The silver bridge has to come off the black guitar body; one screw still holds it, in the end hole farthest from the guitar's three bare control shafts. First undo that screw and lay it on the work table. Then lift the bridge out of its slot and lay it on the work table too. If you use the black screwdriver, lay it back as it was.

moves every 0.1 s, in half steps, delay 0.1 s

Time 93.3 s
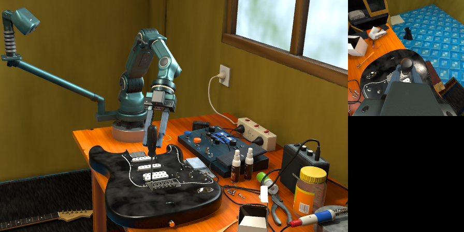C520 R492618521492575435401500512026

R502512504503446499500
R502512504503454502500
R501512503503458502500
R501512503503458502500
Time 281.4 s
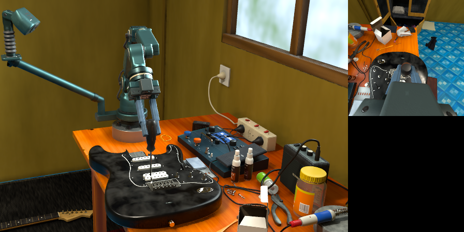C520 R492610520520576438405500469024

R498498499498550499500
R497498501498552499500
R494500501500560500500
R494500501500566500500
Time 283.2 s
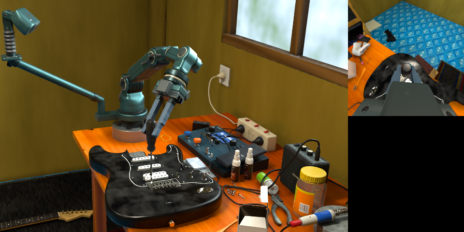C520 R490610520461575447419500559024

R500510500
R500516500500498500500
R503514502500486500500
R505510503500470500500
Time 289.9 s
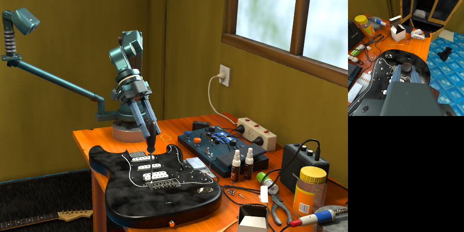C520 R493610521547575453429501430023

R506502499502498504500
R503496495501534506500
R502492494502558504500
R496490495501570503500
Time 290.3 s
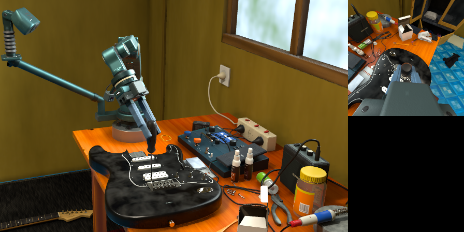C520 R493610520547576456431500427023

R495492497500570500500
R496496499498564499500
R496498499498558499500
R497498501498554499500
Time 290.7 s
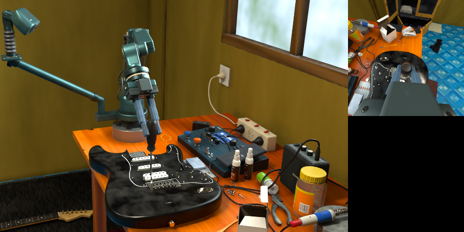C520 R492609520524577440407500462023

R497498498498552499500
R497498498498552499500
R496498499498554499500
R494500501500562500500
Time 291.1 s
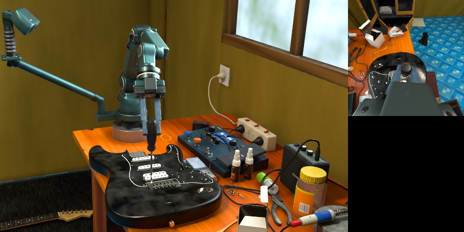C520 R492609519505576436400500491023

R494500501500568500500
R493498500498574499500
R493498500498574499500
R493498503498566499500
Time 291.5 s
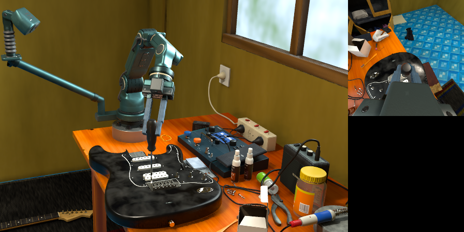C520 R491609520484577438403499524023

R496500502498556499500
R498502503500542500500
hold
R499502502500512500500
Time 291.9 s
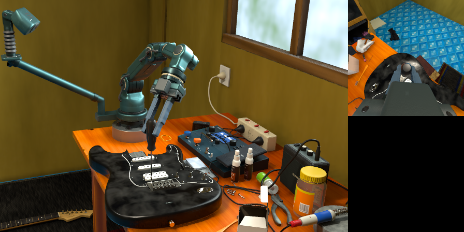C520 R490609520463576447418500557023

hold
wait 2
R500500500
R500502500
R500510500
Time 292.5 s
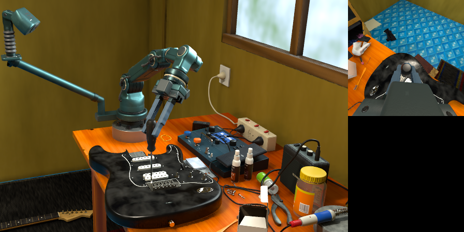C520 R490609520462576448420500559023

R500516500500498500500
R503514502500486500500
R505514503502472501500
R507514504503452499500
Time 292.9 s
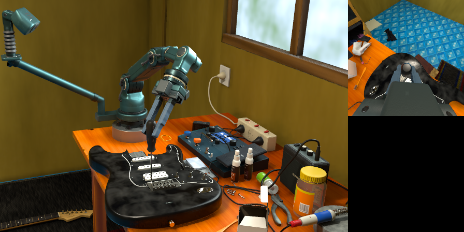C520 R490610520463576446417500556023

R507514504504436498500
R506514506504424498500
R506514506506420499500
R506514506506424499500
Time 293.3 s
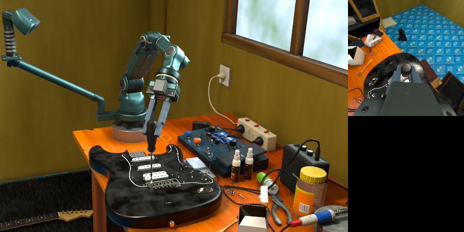C520 R491610520480575437405500530023

R503516507507432500500
R503516507506440502500
R503516507506444502500
R501516506507444504500
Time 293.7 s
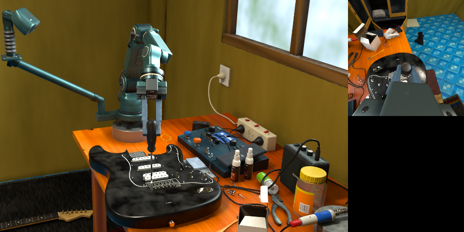C520 R492610520509575434401501487023

R501516506507442504500
R501516506507438504500
R503516507505430503500
R503514507504426505500
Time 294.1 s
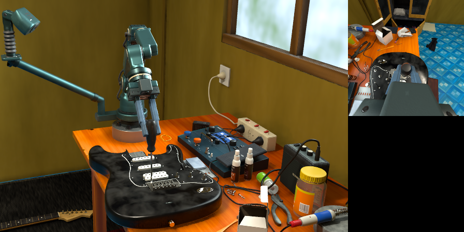C520 R492610520529575441410501457023

R504514505504426505500
R505512503503442507500
R506508499502474504500
R505502496502512504500
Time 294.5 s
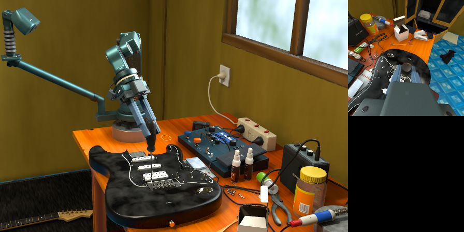C520 R493610521547575454429501429023

R502496494502544504500
R499494494501562503500
R496494495499566502500
R495494497500564500500
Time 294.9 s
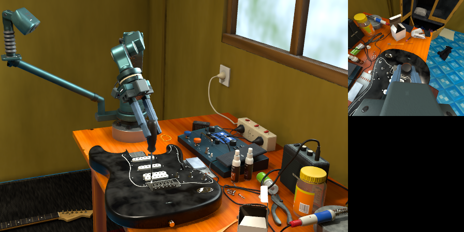C520 R493610520538577449419500441023

R497496498500558500500
R496498499498554499500
R497498501498550499500
R497498501498550499500
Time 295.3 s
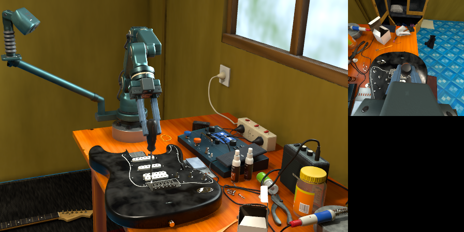C520 R492609520518577439404499472023

R496498499498552499500
R496498499498558499500
R493500500500566500500
R494498501498570499500
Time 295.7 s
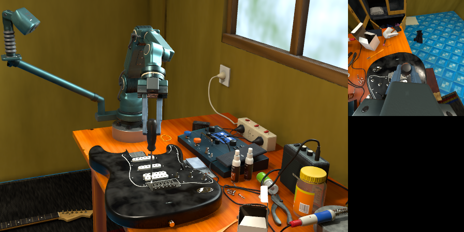C520 R492609520497577436400500505023

R494498501498572499500
R494498501498570499500
R494500501500560500500
R496502502500550500500
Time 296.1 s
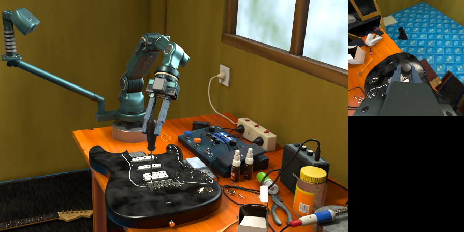C520 R491609520472577442410500544023

R498502503500532500500
hold
hold
hold
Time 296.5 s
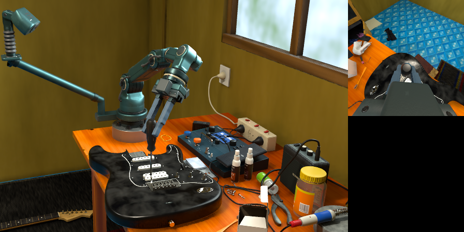C520 R490609520462576448419500559023

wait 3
R500500500501500498500
R500502500
R500504500
R500510500
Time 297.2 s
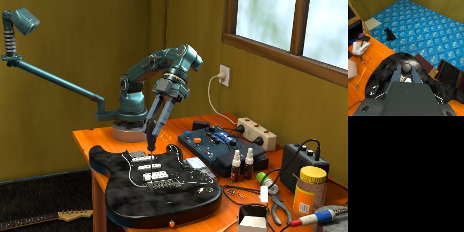C520 R490609520462577449419500559023

R500514500500498500500
R502514501500486500500
R503512499500474500500
R504512501500464500500
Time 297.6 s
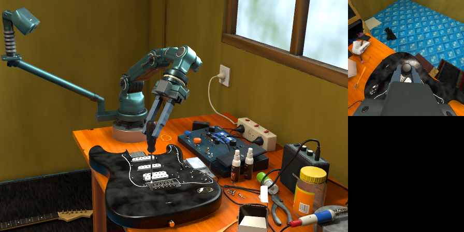C520 R490610520463577448418500558023

R505512503502454501500
R507512504503442499500
R506512506503432499500
R506512506506426499500
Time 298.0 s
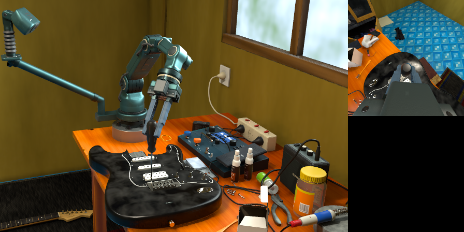C520 R491610520479576439405500533023

R504512505504428501500
R504512505504436501500
R503512507504442501500
R501512506506446502500
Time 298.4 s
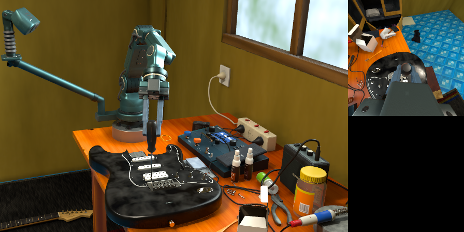C520 R492610520504576435400500494023

R501512506506446502500
R501512506505444503500
R501512506505440503500
R504512505506434506500
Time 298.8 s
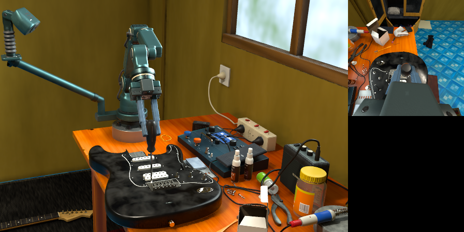C520 R492610521523575439406501465023

R504512505504430505500
R504512505504428505500
R502510504502438504500
R504506501502468504500
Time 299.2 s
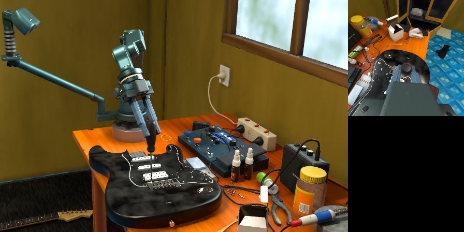C520 R493610521541576450422501437023

R505500496502504504500
R503496495502540504500
R499492494501562503500
R495492497500570500500
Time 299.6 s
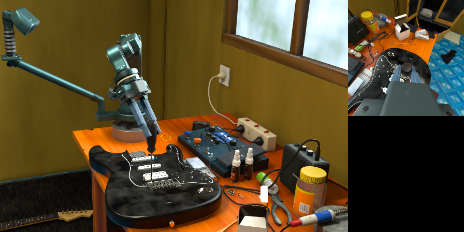C520 R493610520543577453426500433023

R495492497500568500500
R497496498500562500500
R497496498500558500500
R496498499498556499500
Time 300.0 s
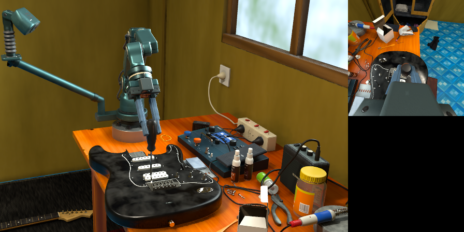C520 R492609520522578441406500465023

R496498499498556499500
R496500499498560499500
R494500501500566500500
R493498500498574499500
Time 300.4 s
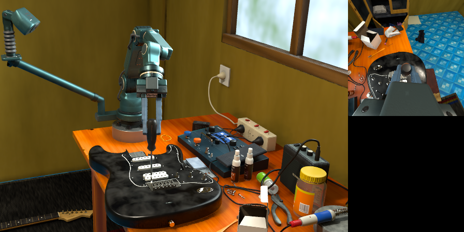C520 R492609520499578437400500501023

R493498500498578499500
R493498500498572499500
R494500501498564499500
R495500504500544500500
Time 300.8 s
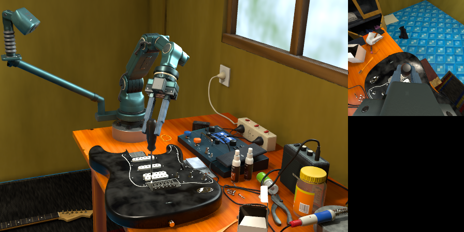C520 R491609520474577442409500541023

R498502503500526500500
hold
hold
hold
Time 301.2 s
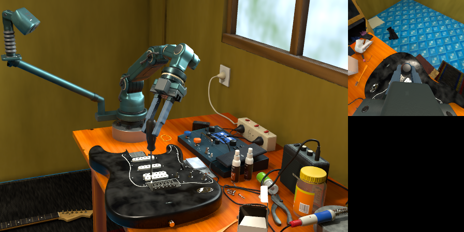C520 R490609520465577447417500555023

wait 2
R500502500
R500510500
R503516499500496500500
R504514501500482500500
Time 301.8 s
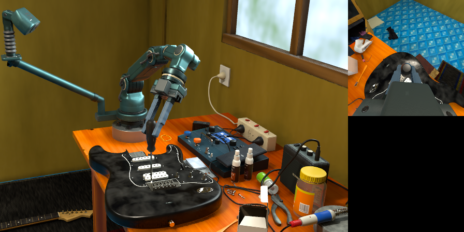C520 R490610520465577447416500555023

R505510503500466500500
R507512504500448500500
R506512506501434498500
R506512506503428499500
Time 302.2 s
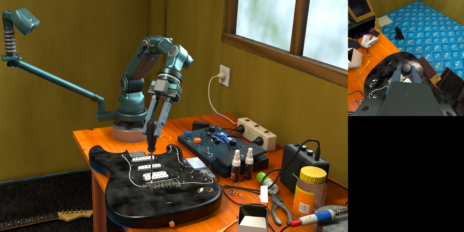C520 R491610520478576439406500533023

R506512506506426499500
R504512505504432501500
R504512505504438501500
R501512506506444502500
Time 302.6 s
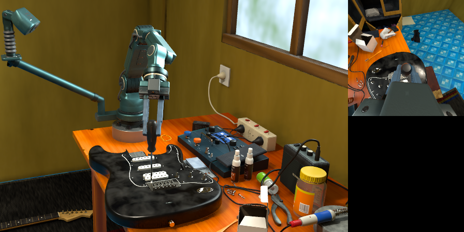C520 R492610520501576435400500499023

R501512506506446502500
R501512506506444502500
R501512506505442503500
R504512505505436503500
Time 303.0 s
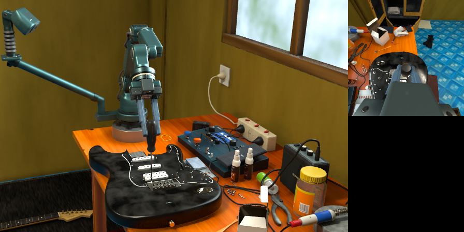C520 R492610520523576439406501465023

R504512505504430505500
R504512505504426505500
R501512506504428505500
R503508502502454504500
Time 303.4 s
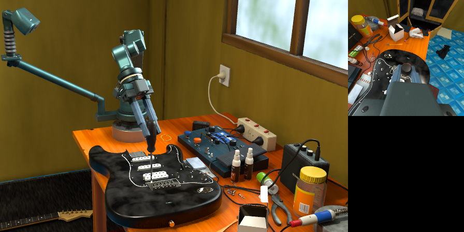C520 R493610521544576452426500433023

R504502498502488504500
R503496495502528504500
R502492494502556504500
R496490495501570503500
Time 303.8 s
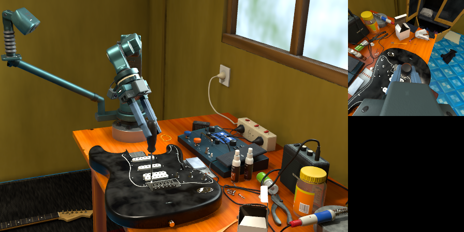C520 R493610520540578451423500437023

R495492497500570500500
R494496498498564499500
R496498499498560499500
R496498499498558499500
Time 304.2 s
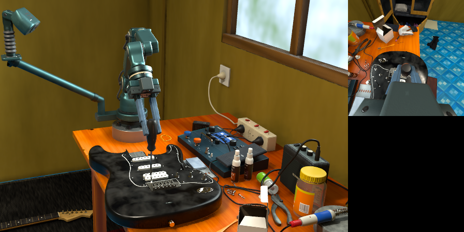C520 R492609520519578440405500470023

R497498498498556499500
R496498499500560500500
R496500499500564500500
R494498501498572499500
